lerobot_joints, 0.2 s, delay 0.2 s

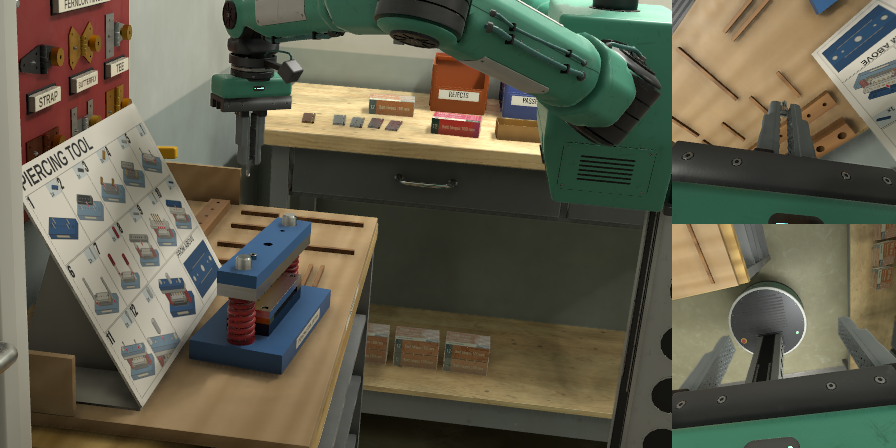R joints 120 51 -86 123 -59 101 -104, 409 -203 341, 0 1 -100, 0 -100 -1, 110. L joints 121 46 -121 102 -71 79 -3, 584 268 200, 0 0 -100, 77 63 0, 8. Torso joints 614. Base. Camera 253 1670 566, 13 -94 -31, -99 -16 6
{"right_j1.pos": 119.6, "right_j2.pos": 51.3, "right_j3.pos": -86.0, "right_j4.pos": 123.5, "right_j5.pos": -59.3, "right_j6.pos": 101.1, "right_j7.pos": -104.0, "right_grip.pos": 100, "left_j1.pos": 121.2, "left_j2.pos": 46.4, "left_j3.pos": -120.9, "left_j4.pos": 102.2, "left_j5.pos": -70.9, "left_j6.pos": 78.6, "left_j7.pos": -2.5, "left_grip.pos": 8, "t1.pos": 614.1, "forward.pos": 0.0, "left.pos": 0.0, "turn_left.pos": 0.0}

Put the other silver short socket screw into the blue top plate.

{"right_j1.pos": 119.6, "right_j2.pos": 51.2, "right_j3.pos": -86.0, "right_j4.pos": 123.4, "right_j5.pos": -59.3, "right_j6.pos": 101.2, "right_j7.pos": -104.0, "right_grip.pos": 100, "left_j1.pos": 127.9, "left_j2.pos": 60.0, "left_j3.pos": -123.8, "left_j4.pos": 108.0, "left_j5.pos": -73.1, "left_j6.pos": 84.5, "left_j7.pos": 8.0, "left_grip.pos": 0, "t1.pos": 613.6, "forward.pos": 0.0, "left.pos": 0.0, "turn_left.pos": 0.0}
